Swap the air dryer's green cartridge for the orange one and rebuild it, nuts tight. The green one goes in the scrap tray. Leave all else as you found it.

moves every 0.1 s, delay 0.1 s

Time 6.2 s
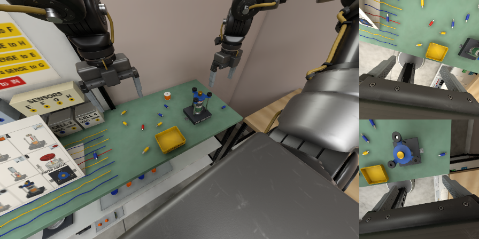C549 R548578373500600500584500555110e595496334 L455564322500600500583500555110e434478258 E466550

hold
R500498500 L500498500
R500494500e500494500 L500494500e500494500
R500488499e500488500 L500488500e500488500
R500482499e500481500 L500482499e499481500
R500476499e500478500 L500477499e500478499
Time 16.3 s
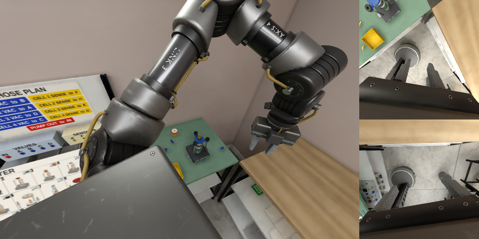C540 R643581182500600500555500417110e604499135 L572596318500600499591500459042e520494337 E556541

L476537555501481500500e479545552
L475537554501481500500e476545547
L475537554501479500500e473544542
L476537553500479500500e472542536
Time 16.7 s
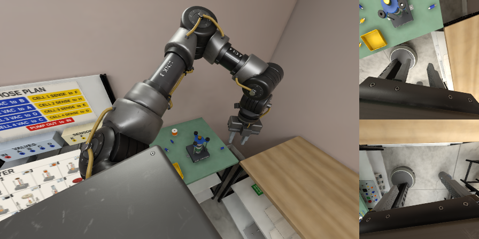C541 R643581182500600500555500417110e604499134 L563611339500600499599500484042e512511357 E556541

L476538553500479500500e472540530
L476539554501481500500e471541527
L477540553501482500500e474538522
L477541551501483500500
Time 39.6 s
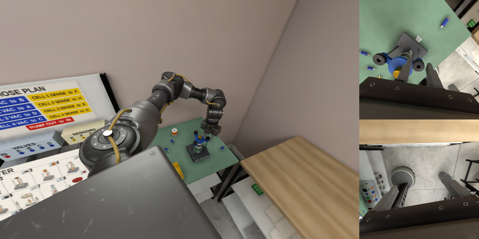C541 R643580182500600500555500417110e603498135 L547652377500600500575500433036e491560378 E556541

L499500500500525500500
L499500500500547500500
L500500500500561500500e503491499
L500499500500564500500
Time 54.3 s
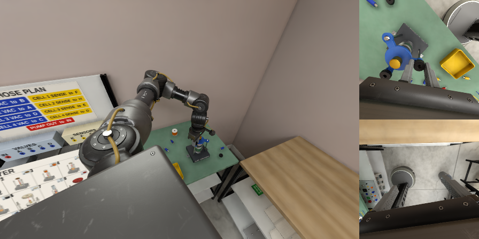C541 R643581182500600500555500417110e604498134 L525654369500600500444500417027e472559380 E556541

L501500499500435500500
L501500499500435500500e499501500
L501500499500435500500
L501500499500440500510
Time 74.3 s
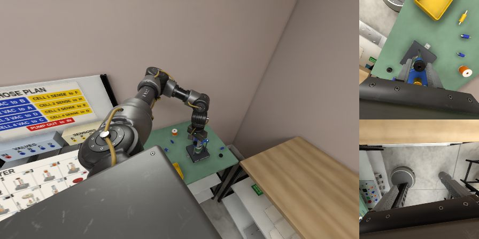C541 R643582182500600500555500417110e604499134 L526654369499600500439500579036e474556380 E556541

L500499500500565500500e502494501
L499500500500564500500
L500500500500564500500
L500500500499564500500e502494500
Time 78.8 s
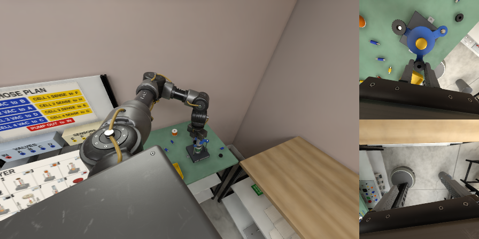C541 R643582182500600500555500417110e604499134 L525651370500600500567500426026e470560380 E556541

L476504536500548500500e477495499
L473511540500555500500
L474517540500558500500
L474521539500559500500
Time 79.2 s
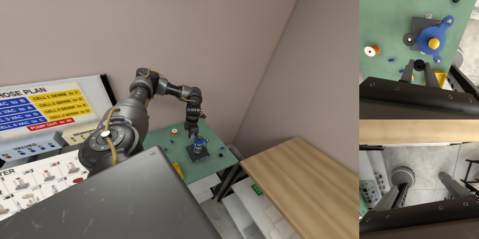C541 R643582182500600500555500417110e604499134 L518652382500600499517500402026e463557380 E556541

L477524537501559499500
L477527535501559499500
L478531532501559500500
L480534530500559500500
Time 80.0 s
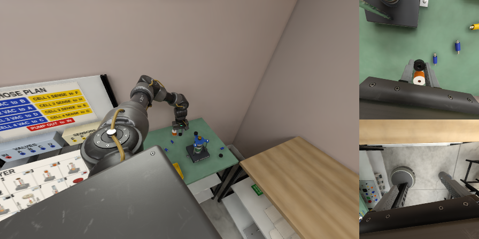C541 R643582182500600500555500417110e604499134 L501676407499600499401499484026e464566379 E556541

L498527502501515500500
L499514499
L501504499
hold
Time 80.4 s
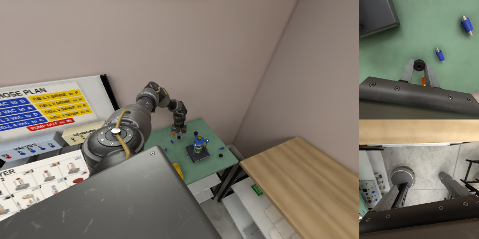C541 R643582182500600500555500417110e604499134 L500687408499600500401499512026e468573379 E556541

hold
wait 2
L500508500
L500516500
L500518500
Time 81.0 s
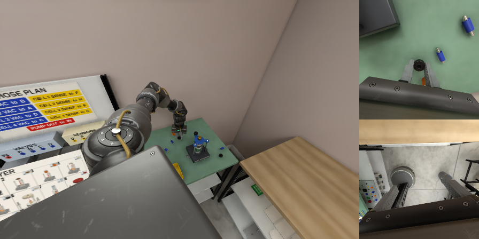C541 R643582182500600500555500417110e604499134 L500688409500600500401500512026e469574379 E556541

L501513501500501499516
L500507500
L500502500500500500500
hold
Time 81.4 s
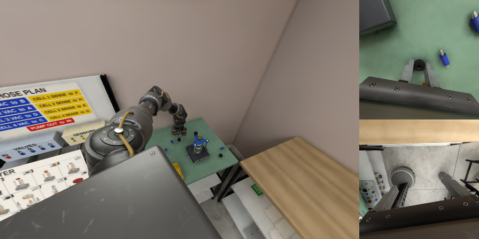C541 R643582182500600500555500417110e604499134 L500693409500600500401500513026e471578377 E556541

hold
hold
hold
hold
L500487500500502500500
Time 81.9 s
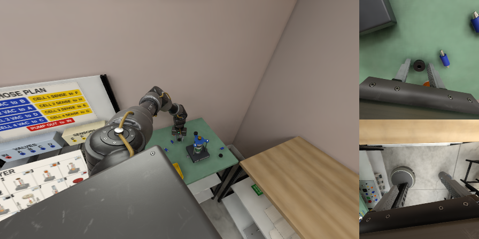C541 R643582182500600500555500417110e604499134 L500693409500600500401500513042e471578377 E556541

L500474500500506500500
L501458499500524500500
L503451498500543500500e480468505
L506447496500557500500e480467503
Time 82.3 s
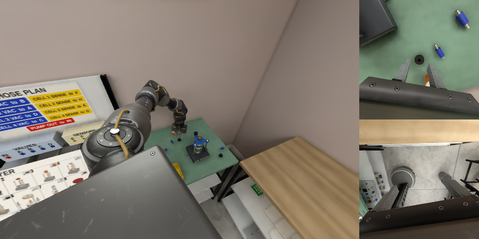C541 R643582182500600500555500417110e604499134 L501682408500600500405500532042e468571379 E556541

L508447494500561500500e482472502
L513447492499563500500e489473501
L517449490499563500500
L523452487499563500500
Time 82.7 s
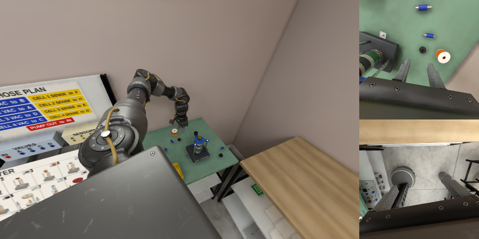C541 R643581182500600500555500417110e604499134 L504661406500600500459500591042e460559380 E556541

L527456483500562501500
L533462479500563501500
L537470477500562501500e525478500
L540483475499559500500e533482499
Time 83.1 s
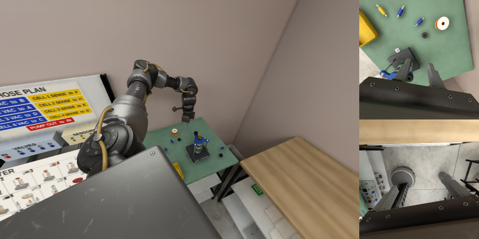C541 R643581182500600500555500417110e604499134 L514646400500600501531499595042e463549380 E556541

L539495477499551500500
L528509483499534500500
L514518491500516500500
L503516497
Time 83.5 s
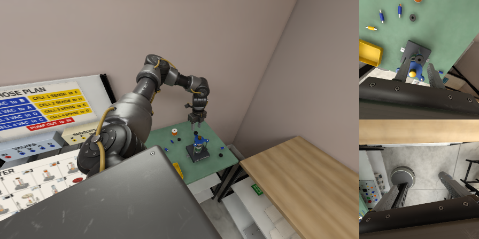C541 R643581182500600500555500417110e603499135 L528644391500600500585500552042e475544380 E556541

hold
hold
hold
hold
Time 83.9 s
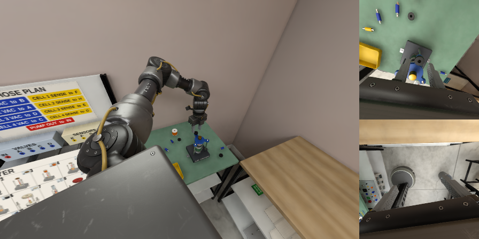C541 R643581182500600500555500417110e604499134 L529647391500600500586500551042e477546379 E556541

hold
hold
L500500501
L500500500
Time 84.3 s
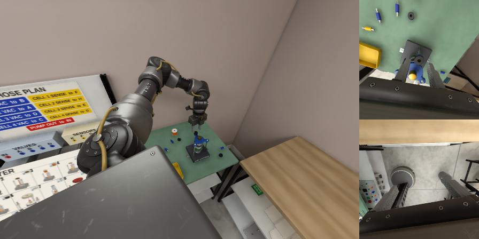C541 R643581182500600500555500417110e603499134 L529647391500600500586500551042e477546380 E556541

hold
hold
hold
hold
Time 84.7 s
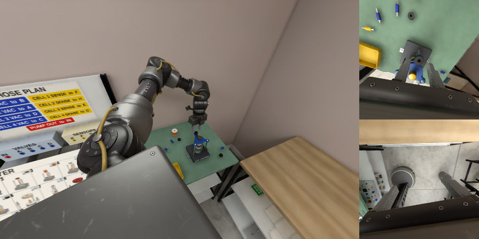C541 R643581182500600500555500417110e604499134 L529647391500600500586500551042e477546380 E556541

L500509500
L500518500
L500520500
L501516501
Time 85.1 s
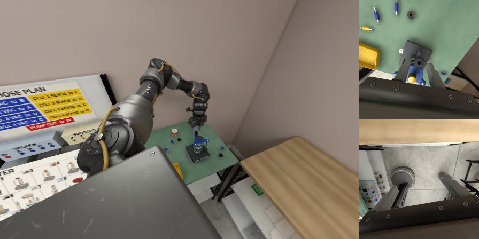C541 R643581182500600500555500417110e604499134 L529651391500600500586500551042e478548380 E556541

L500509501
hold
hold
L500499499500500500460
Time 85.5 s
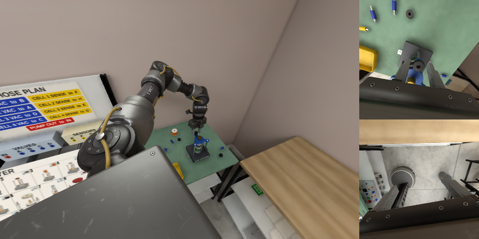C541 R643581182500600500555500417110e604499134 L529654391500600500586500551042e479551380 E556541

L500499499500500500460
L500500500500500500460
L500500500500500500460
hold
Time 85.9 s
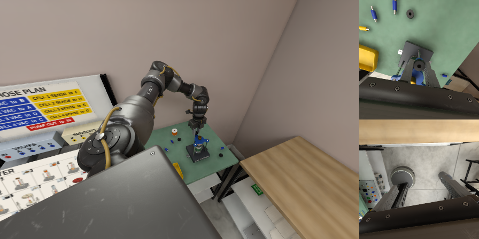C541 R643581182500600500555500417110e604499134 L529654391500600500586500551027e479551380 E556541

hold
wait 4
L500500501500476500500
L501500501500451500500
L500500501500436500500
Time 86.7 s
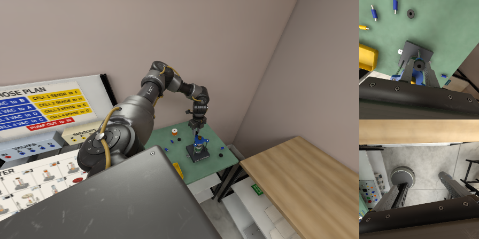C541 R643581182500600500555500417110e604499134 L529654391500600500581500558026e479551380 E556541

L500500500500435500500e496507501
L500500500500436500500
L500500500500435500500
L500500499500436500500
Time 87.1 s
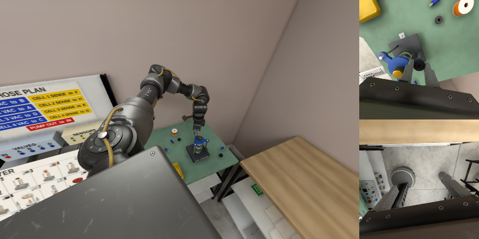C541 R643581182500600500555500417110e604499134 L529654391500600500508500600026e477554380 E556541

L500500499500435500500
L500500499500436500500e499506501
L500500499500436500500
L500500498500435501500
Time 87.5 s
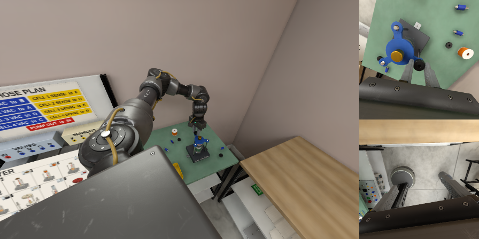C541 R643581182500600500555500417110e604499134 L529654391500600500429500571026e476558380 E556541

L501500498500435501500
L501500498500435501500
L501500498500435500500e500505500
L501500498500435500500
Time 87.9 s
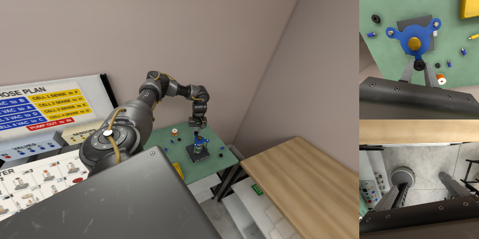C541 R643581181500600500555500417110e604499134 L529654391500600500400500491026e475561380 E556541

L501500498500436500500
L502500498500435500500
L502500498500435500500e502504500
L502500498500436500500e502498500
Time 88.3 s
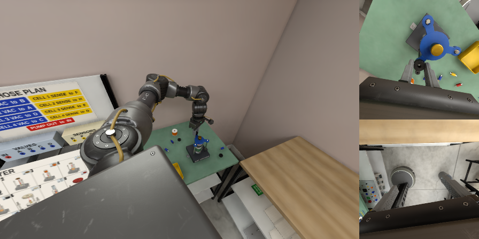C541 R643582182500600500555500417110e604499134 L529654391500600500443500418026e474563380 E556541

L503500499500436500500
L503500499500435500500
L503500499500436500500e502500500
L503500500500435499500
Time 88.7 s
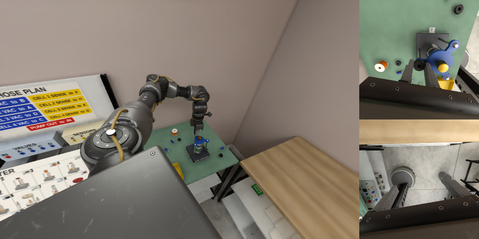C541 R643581182500600500555500417110e604499134 L529654391499600500526500404026e474564380 E556541

L503500500500439499510e499499500
L502500500500459500500
L502500500500482500500
L500500500
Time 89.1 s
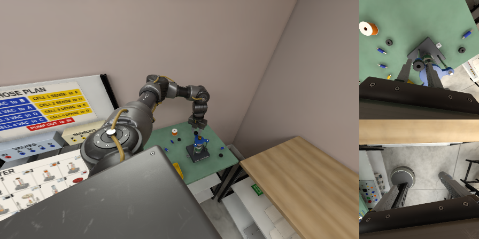C541 R643581182500600500555500417110e604499134 L529654391500600499586500449036e474564380 E556541

L500500500501504499500
L499500500500525500500
L499500500500547500500
L500499500500561500500
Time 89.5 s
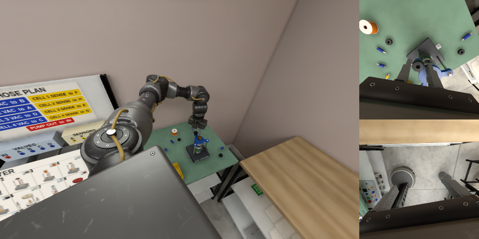C541 R643581182500600500555500417110e604499134 L529654391500600500582500442036e474564380 E556541

L500500500500564500500e500492500
L500500500500565500500
L500500500500565500500
L500500500500565500500
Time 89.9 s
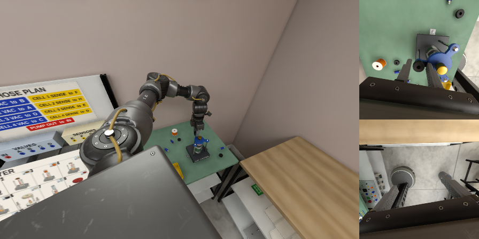C541 R643581182500600500555500417110e604499134 L529654391500600500512500401036e475561380 E556541

L500499500500565500500e502492500
L500500500500564500500
L500500500500564500500e503491500
L500500499500564500500
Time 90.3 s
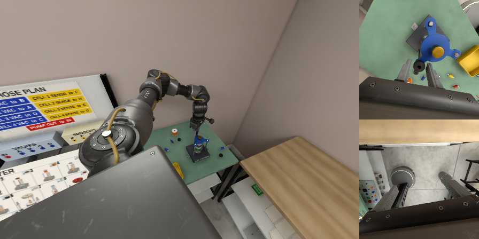C541 R643581182500600500555500417110e604499134 L529654391500600500431500427036e476558380 E556541

L500499500500565500500
L500500499500565500500e504490500
L500500500500565500500
L500500500500564500500
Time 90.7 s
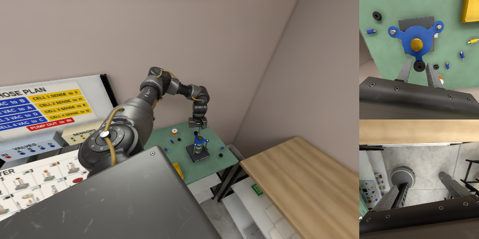C541 R643581182500600500555500417110e604499134 L529654391500600500400500506036e477556380 E556541

L500500500499564500500
L500499500499564500500
L500499500500565500500
L499500500500565499500e499498500
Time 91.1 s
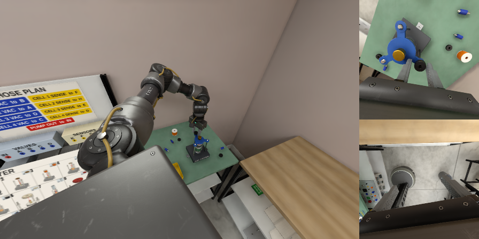C541 R643581182500600500555500417110e604499134 L529654391500600500440500580036e478552380 E556541

L500500500500564499500e497504500
L499500500500565500500
L500500500500565500500e499501501
L500499500500565500500
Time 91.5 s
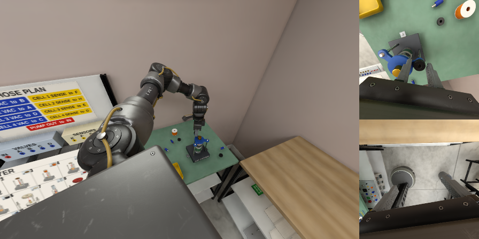C541 R643581182500600500555500417110e604498134 L529654391500600500523500597036e478552380 E556541

L500500500500560500464
L500500500500540500500
L500500500500518500500
L500500500
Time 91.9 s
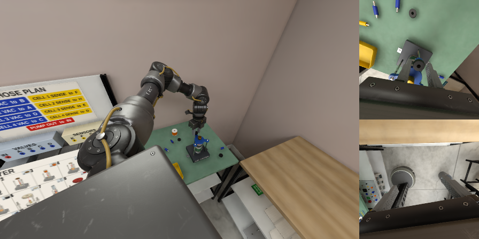C541 R643581182500600500555500417110e604499134 L529654391500600500581500558036e479551380 E556541

hold
L501500500500500500500
hold
hold
L501500500500475500500
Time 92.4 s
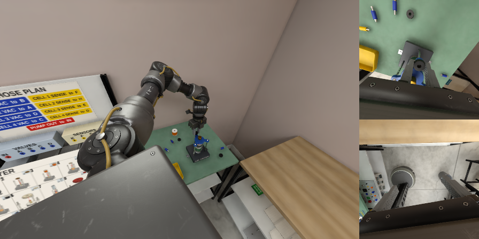C541 R643581182500600500555500417110e604499134 L529654391500600500586500551027e479551380 E556541

L500500500500451500500
L500500500500436500500
L500500500500435500500
L500500500500435500500
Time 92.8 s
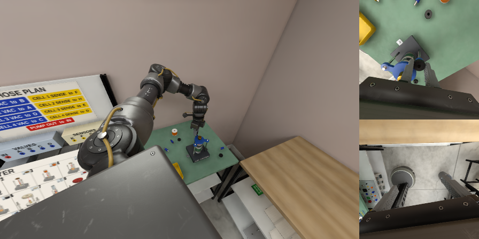C541 R643581182500600500555500417110e604499134 L529654391500600500540500592027e478553380 E556541

L500500500500435500500
L500500499500435500500e497506500
L500500499500435500500
L500500499500435500500
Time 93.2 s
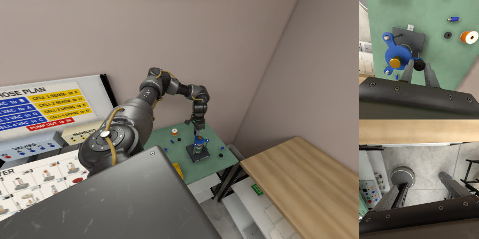C541 R643581182500600500555500417110e604499134 L529654391500600500455500589027e476557380 E556541

L500500499500436500500
L500500498500435500500
L501500498500436500500e500504500
L501500498500435500500
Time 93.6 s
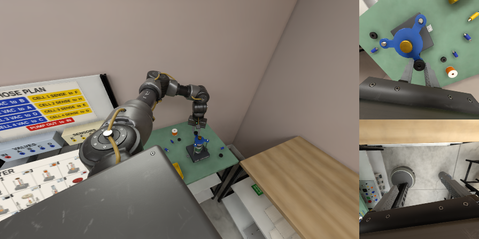C541 R643581181500600500555500417110e604499134 L529654391500600500403500523027e475560380 E556541

L501500498500436500500
L501500498500435501500
L501500498500436500500
L502500498500435500500e501502500
